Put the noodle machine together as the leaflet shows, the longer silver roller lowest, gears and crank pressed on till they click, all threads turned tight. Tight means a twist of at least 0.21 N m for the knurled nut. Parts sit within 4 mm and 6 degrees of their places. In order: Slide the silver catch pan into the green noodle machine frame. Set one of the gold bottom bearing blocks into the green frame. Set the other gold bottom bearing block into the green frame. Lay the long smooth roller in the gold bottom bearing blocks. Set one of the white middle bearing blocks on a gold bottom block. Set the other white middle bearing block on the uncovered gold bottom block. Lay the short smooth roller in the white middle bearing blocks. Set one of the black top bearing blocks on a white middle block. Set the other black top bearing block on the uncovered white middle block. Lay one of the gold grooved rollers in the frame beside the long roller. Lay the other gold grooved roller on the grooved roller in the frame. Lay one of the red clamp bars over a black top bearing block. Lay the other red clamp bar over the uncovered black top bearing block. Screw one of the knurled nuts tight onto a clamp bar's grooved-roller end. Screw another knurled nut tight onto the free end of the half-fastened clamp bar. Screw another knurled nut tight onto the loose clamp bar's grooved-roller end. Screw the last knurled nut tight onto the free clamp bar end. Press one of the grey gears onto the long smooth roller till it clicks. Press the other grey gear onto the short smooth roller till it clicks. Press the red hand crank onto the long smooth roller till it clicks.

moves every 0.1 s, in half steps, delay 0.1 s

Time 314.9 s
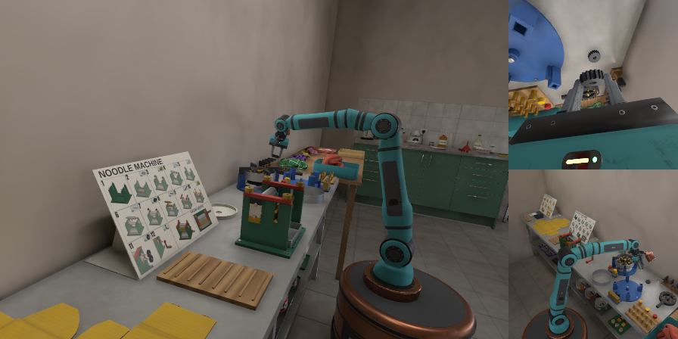C512 R540570694490592539403483515039

R496454313455504516500
R495464311452504515500
R496474308452504515500
R495482307449504514500
R497488306449502512500
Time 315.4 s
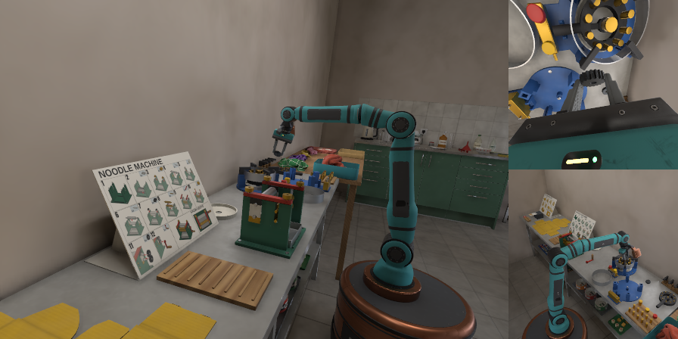C512 R540562656480598509406478525039

R497496306448502511500
R497502306449502508500
R496512308449502508500
R496520308451500507500
R495528311452500504500
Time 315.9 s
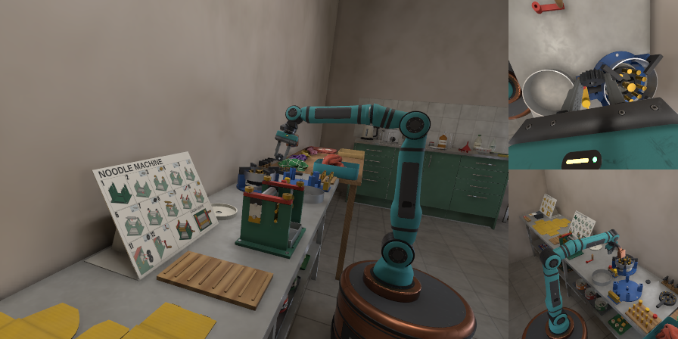C512 R539562617473593475407482534039

R497534315453498504500
R496546317455498503500
R496554322457498502500
R495562324459500501500
R493568330462500500500
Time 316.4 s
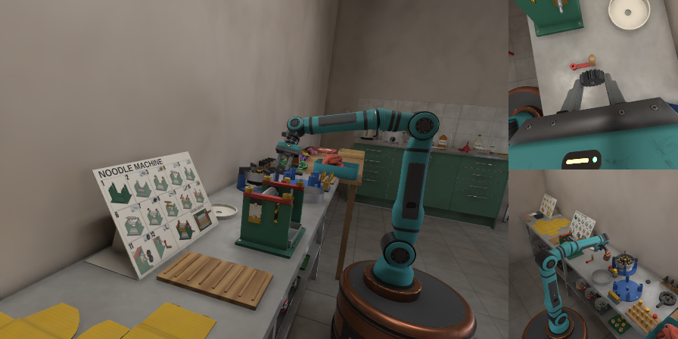C512 R538571579472580447407491537039

R491570339467500500500
R489568351473498499500
R489556380479498498500
R489540408
R491524442
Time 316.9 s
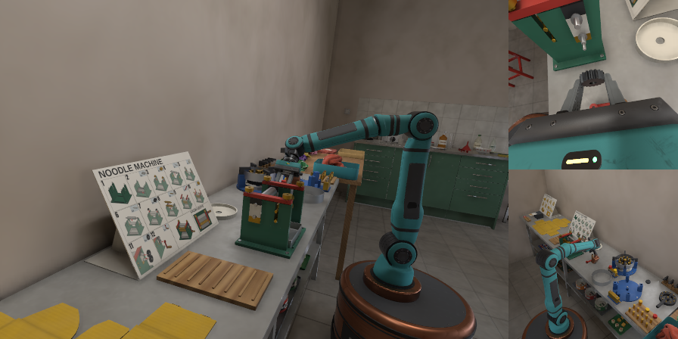C512 R536584549473568432407499537039

R493510466
R497504484
hold
hold
hold
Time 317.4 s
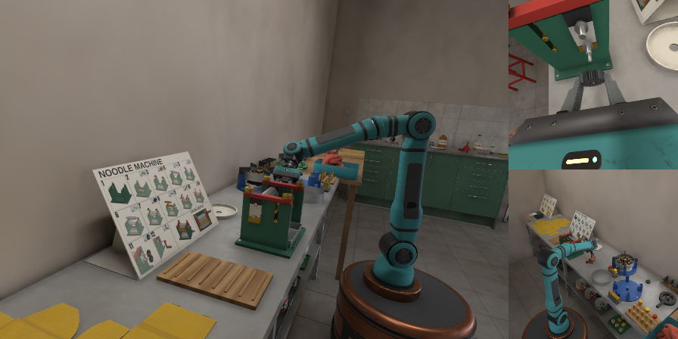C512 R534587543473567431407500537039

hold
hold
hold
R503498503
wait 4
R499498492498500501500
R494500483
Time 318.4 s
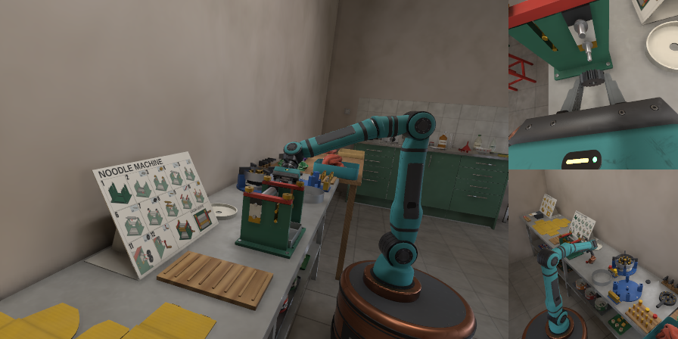C512 R535587543473567431407500537039

R490500474
R489498470
R490496469
R490496469
R489496472
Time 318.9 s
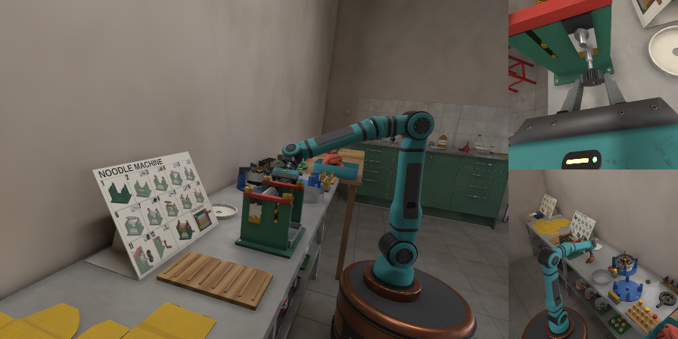C512 R532588537473567431407500537039

R490498474
R492498477
R495498480
R494496483
R495496485
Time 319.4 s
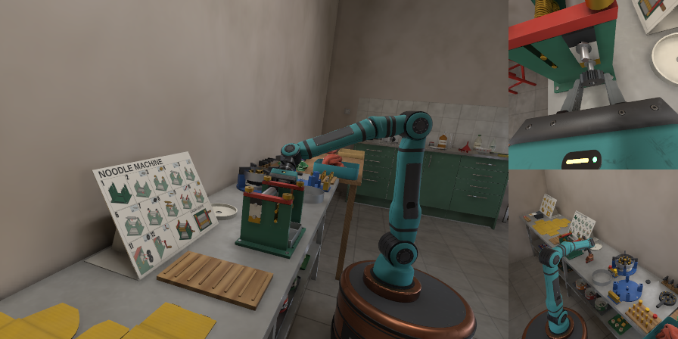C512 R530588532473567431407500537039

R497496488
hold
hold
hold
hold
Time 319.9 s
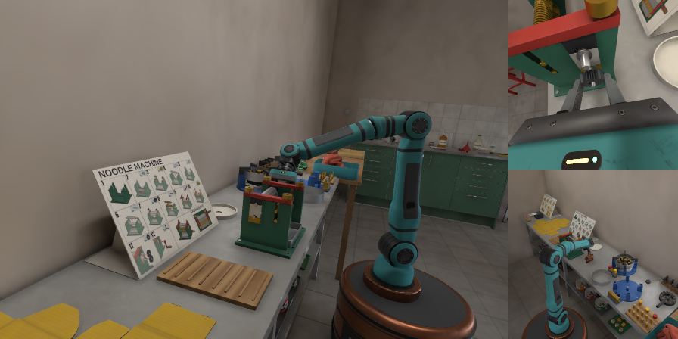C512 R529588530473567431407500537039

R499496494
R497496488
R495496485
R496496486
R497498488
R497498488
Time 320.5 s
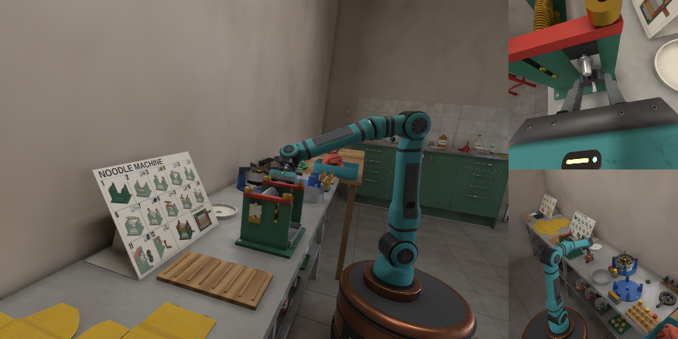C512 R528588528473567431407500537039

hold
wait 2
R503496501
R505496506
R507494510
R508494514
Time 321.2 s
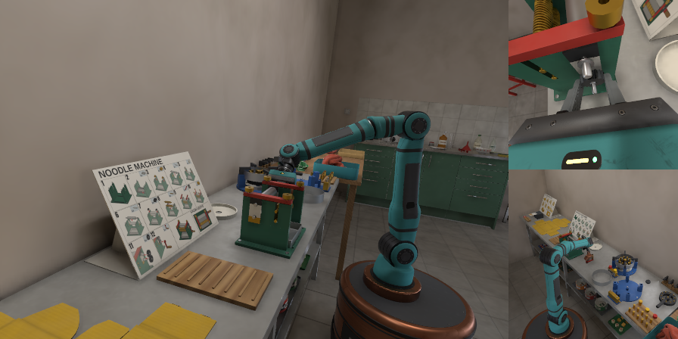C512 R528588527473567431407500537039

R506494513
R504494509
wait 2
R503494503
R502494499
hold
R500494500500500500513
hold
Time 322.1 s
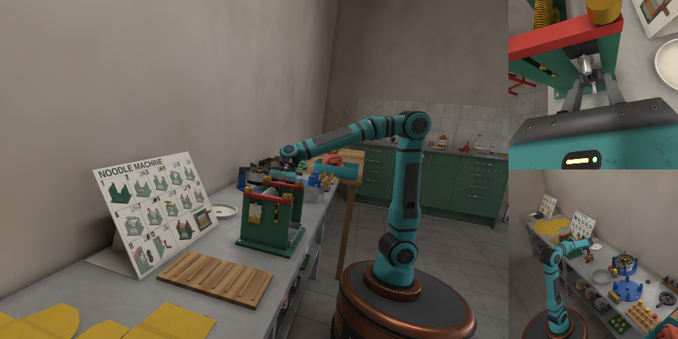C512 R529588528473567431407500537043

hold
R503498501
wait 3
R510498522
R520496548501500502500
R526484587504500505500
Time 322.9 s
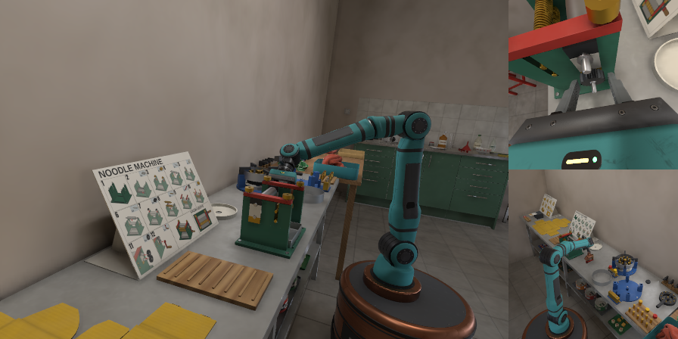C512 R530588531473567431407500537052

R530470618509498509510
R525458647516494517500
R520450665522492523500
R515444673528488527500
R512446677533486529500
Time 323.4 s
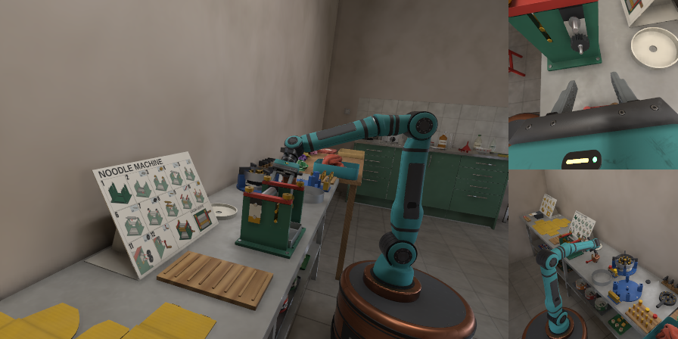C512 R534580560467570437406485532062

R509448680540484530500
R508452681543484531500
R507456684547482531500
R505462685549480530500
R504466687554476528500
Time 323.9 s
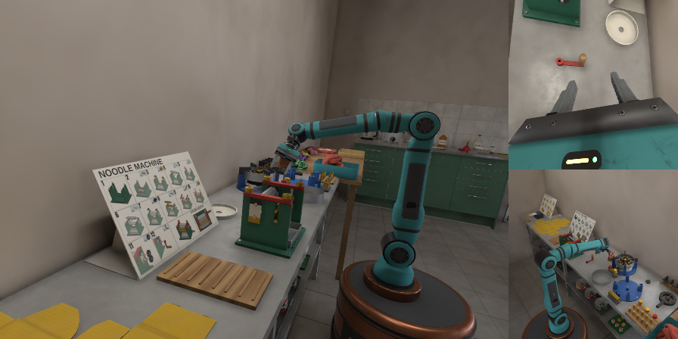C512 R535570597458578454410458512062

R505470689555476525500
R503474690558474522500
R504478692559472519500
R504482692561472514500
R504488692560470512500
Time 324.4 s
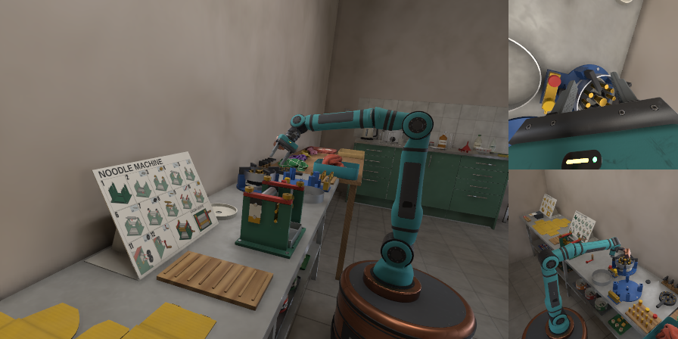C512 R535566636452585477419447476062

R505494691561470508500
R505502691559470504500
R505514691558472498500
R505522689556472497500
R506536686554472493500
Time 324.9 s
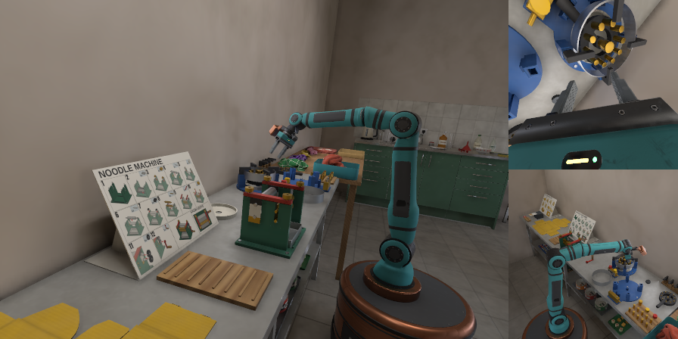C512 R536567675451587502429462440062

R506550682549474491500
R507566675545476488500
R505584665543478487500
R504602645536480488500
R504612619532482488500
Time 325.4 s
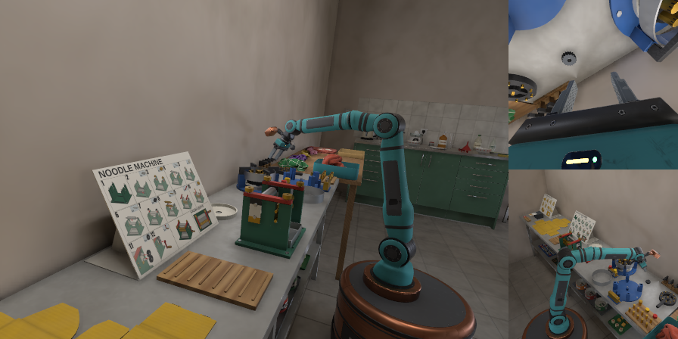C512 R536581710456587521440488421062

R502604582522486490500
R502584548515492493500
R501556522
R501534508
R501516502
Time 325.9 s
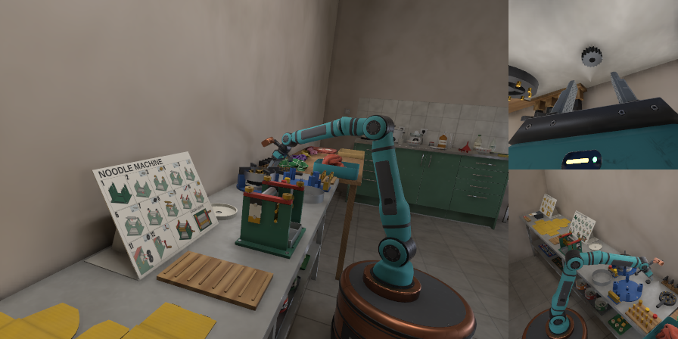C512 R537598721458587527445499417062

hold
hold
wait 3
R500496496
hold
hold
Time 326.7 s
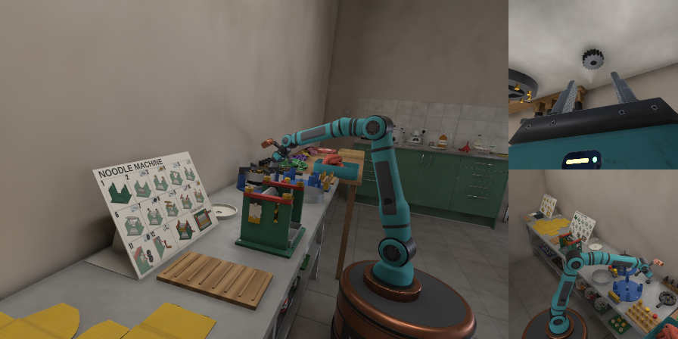C512 R537599721458587527445499417062

hold
hold
R495512494
R491528491
R491546491
R495552494
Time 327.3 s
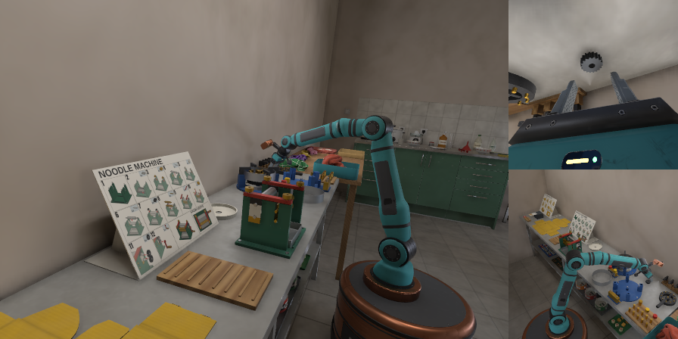C512 R535603720458587527445499417062

R498548496
R499540498
R501524497
R501510497
hold
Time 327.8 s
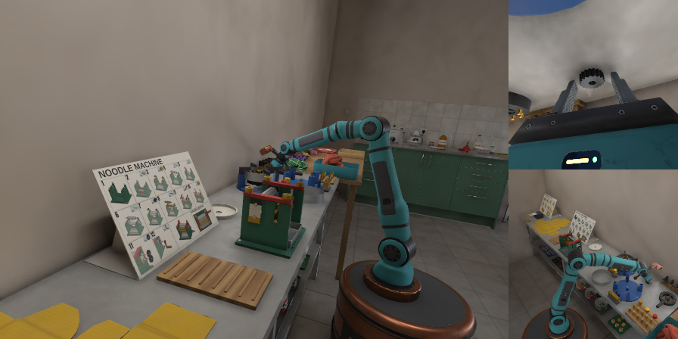C512 R535611720458587527445499417062

R501498497503500501460
R502498499502500499460
R502496499500500500460
R502496499500500500461
hold
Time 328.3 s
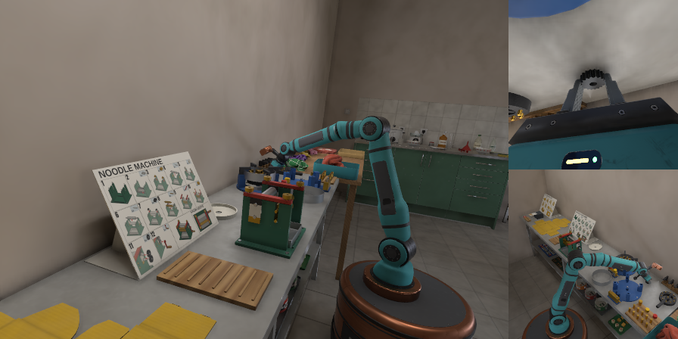C512 R535611720458587527445500417039

hold
R500474496
R500448487498500501500
R499410465491506504500
R500384438482510508500
R499372406475516512500
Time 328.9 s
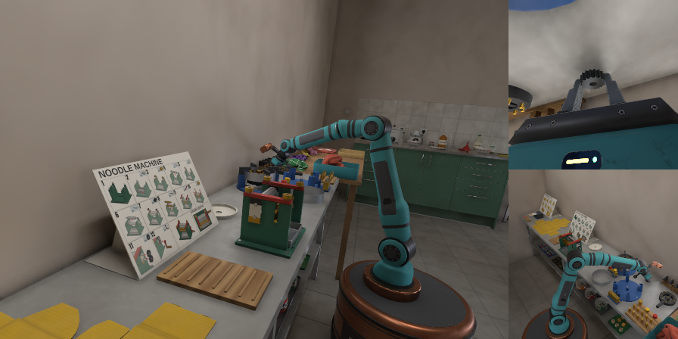C512 R535602717458587526443497418039

R498374380469518514500
R497386358463522515500
R498400345456524514500
R497416334450526512500
R498428327448526511500
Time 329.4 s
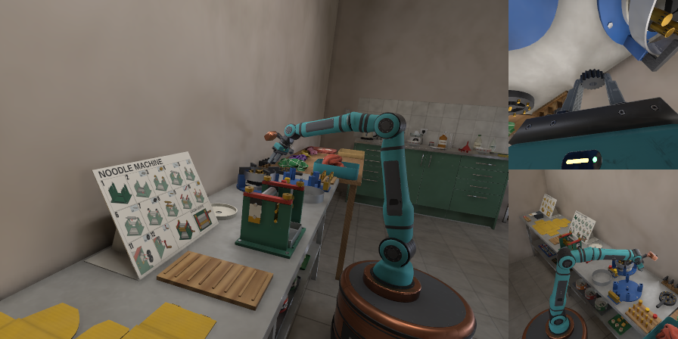C512 R535579692452587511433472431039

R498440321444526508500
R499450318442526507500
R498460316439526501500
R498468312437526498500
R500476311436526494500
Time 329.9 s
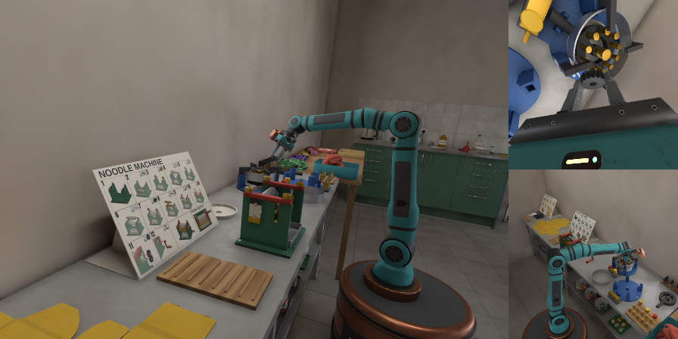C512 R534568655448584486424447461039

R500484311434526490500
R502488310434524486500
R500494311435522483500
R502498310435520479500
R500502311438518475500
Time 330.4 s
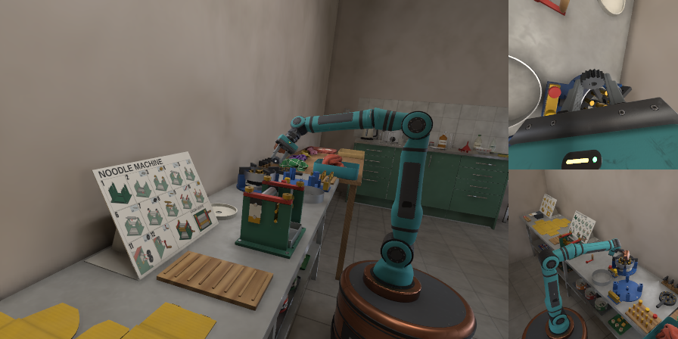C512 R534566617450576459416446501039

R501506313440516475500
R499510314444512473500
R500516316447510471500
R498522316449508470500
R497526319453508469500
